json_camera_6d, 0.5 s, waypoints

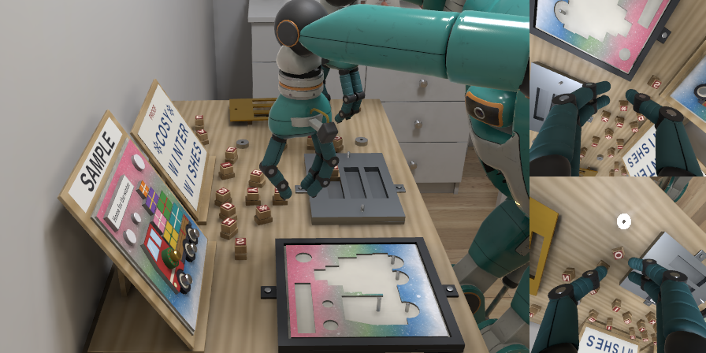R 136 -129 1195, 1 88 48, 60 38 -70, 29, tips 0 -24 146, 12 22 146, -12 23 147. L 49 14 902, 0 87 49, -91 20 -35, 21, tips 0 20 146, 12 -18 146, -12 -19 147. Base. Camera 1408, -1 -87 -49
{"right": {"position": [0.136, -0.129, 1.195], "rotation": [0.797, -0.301, 0.524, 0.604, 0.379, -0.701], "gripper": 0.029, "thumb": [0.000, -0.024, 0.146], "index": [0.012, 0.022, 0.146], "middle": [-0.012, 0.023, 0.147]}, "left": {"position": [0.049, 0.014, 0.902], "rotation": [0.406, 0.450, -0.795, -0.914, 0.203, -0.351], "gripper": 0.021, "thumb": [0.000, 0.020, 0.146], "index": [0.012, -0.018, 0.146], "middle": [-0.012, -0.019, 0.147]}, "base": [0.000, 0.000, 0.000]}

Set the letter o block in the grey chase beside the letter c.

{"right": {"position": [0.136, -0.112, 1.204], "rotation": [0.874, -0.243, 0.421, 0.486, 0.409, -0.773], "gripper": 0.030, "thumb": [0.000, -0.023, 0.146], "index": [0.012, 0.022, 0.146], "middle": [-0.012, 0.022, 0.147]}, "left": {"position": [0.049, 0.014, 0.902], "rotation": [0.406, 0.450, -0.795, -0.914, 0.203, -0.351], "gripper": 0.021, "thumb": [0.000, 0.019, 0.146], "index": [0.012, -0.018, 0.146], "middle": [-0.012, -0.019, 0.147]}, "base": [0.000, 0.000, 0.000]}
